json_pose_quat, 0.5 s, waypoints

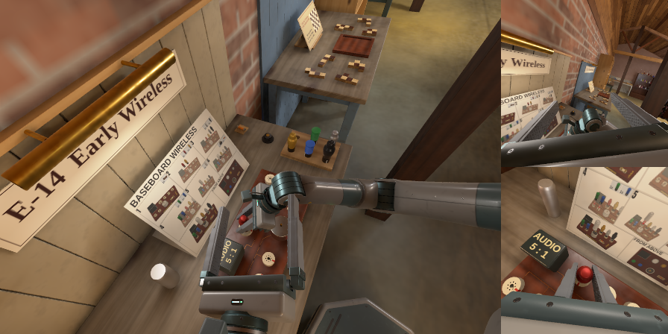R 656 -14 77, 42 33 -84, 63 -78 1, 33. L 533 35 417, 54 -84 -7, -76 -51 40, 128. Base. Camera 405 170 800, 41 -43 -81, -78 -62 -7
{"right": {"position": [0.656, -0.014, 0.077], "rotation": [0.091, -0.904, -0.321, -0.266], "gripper": 0.033}, "left": {"position": [0.533, 0.035, 0.417], "rotation": [0.445, 0.700, -0.212, 0.517], "gripper": 0.128}, "base": [0.000, 0.000, 0.000]}

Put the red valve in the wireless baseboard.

{"right": {"position": [0.655, -0.014, 0.081], "rotation": [0.090, -0.904, -0.321, -0.266], "gripper": 0.050}, "left": {"position": [0.533, 0.035, 0.416], "rotation": [0.444, 0.700, -0.212, 0.517]}}
